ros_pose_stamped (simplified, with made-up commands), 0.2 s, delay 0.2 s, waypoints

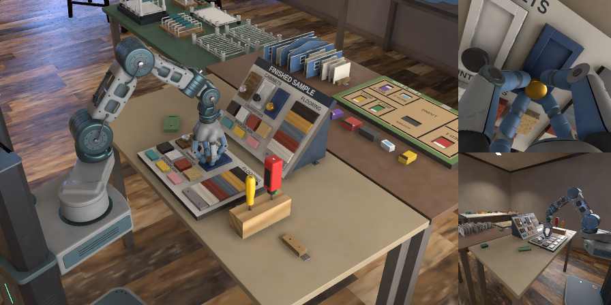R 554 -24 52, 0 0 -100, -47 -88 0, 26, tips 0 -21 158, 24 0 157, 0 24 158, -21 0 158. Base. Camera -488 -1103 1137, 59 56 -58, 68 -73 -1
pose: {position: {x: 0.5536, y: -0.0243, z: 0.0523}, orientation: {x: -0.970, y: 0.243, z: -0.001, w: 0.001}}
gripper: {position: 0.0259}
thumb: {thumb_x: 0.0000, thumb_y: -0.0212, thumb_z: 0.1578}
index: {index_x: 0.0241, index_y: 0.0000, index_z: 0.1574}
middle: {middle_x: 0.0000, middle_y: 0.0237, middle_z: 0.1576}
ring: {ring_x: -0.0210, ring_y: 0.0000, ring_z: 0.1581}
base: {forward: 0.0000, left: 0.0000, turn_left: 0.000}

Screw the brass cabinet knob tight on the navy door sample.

pose: {position: {x: 0.5542, y: -0.0249, z: 0.0528}, orientation: {x: -0.746, y: 0.666, z: 0.000, w: 0.001}}
gripper: {position: 0.0087}
thumb: {thumb_x: 0.0000, thumb_y: -0.0089, thumb_z: 0.1514}
index: {index_x: 0.0025, index_y: 0.0000, index_z: 0.1474}
middle: {middle_x: 0.0000, middle_y: 0.0033, middle_z: 0.1476}
ring: {ring_x: -0.0012, ring_y: 0.0000, ring_z: 0.1473}
